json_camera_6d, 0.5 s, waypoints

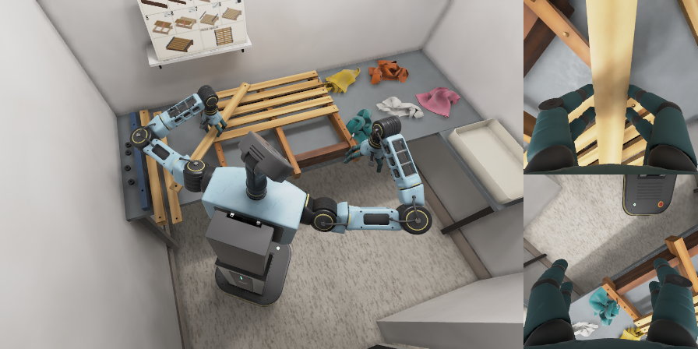R 408 -51 1090, -2 47 88, -95 -28 13, 112, tips 19 -66 131, 19 66 131, -19 66 131, -19 -66 131. L -225 -212 1296, -3 48 88, -91 -38 17, 38, tips 18 27 130, 19 -28 131, -19 -28 131, -19 27 131. Base. Camera 1245, 2 -47 -88
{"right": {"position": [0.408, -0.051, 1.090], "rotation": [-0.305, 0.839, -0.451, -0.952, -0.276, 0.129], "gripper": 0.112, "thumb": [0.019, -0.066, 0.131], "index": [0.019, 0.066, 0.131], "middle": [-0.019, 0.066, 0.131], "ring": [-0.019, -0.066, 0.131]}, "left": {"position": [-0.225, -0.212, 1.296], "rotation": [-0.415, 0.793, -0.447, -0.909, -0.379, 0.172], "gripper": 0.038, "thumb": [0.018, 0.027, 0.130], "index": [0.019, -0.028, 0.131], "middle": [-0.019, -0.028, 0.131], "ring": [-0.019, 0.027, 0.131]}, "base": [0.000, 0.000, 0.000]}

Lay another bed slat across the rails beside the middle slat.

{"right": {"position": [0.409, -0.050, 1.090], "rotation": [-0.304, 0.838, -0.452, -0.952, -0.277, 0.127], "gripper": 0.112, "thumb": [0.019, -0.066, 0.131], "index": [0.019, 0.066, 0.131], "middle": [-0.019, 0.066, 0.131], "ring": [-0.019, -0.066, 0.131]}, "left": {"position": [-0.012, -0.234, 1.314], "rotation": [-0.808, 0.507, -0.299, -0.588, -0.720, 0.369], "gripper": 0.024, "thumb": [0.018, 0.007, 0.124], "index": [0.019, 0.003, 0.118], "middle": [-0.019, 0.003, 0.118], "ring": [-0.019, -0.003, 0.118]}, "base": [0.000, 0.000, 0.000]}
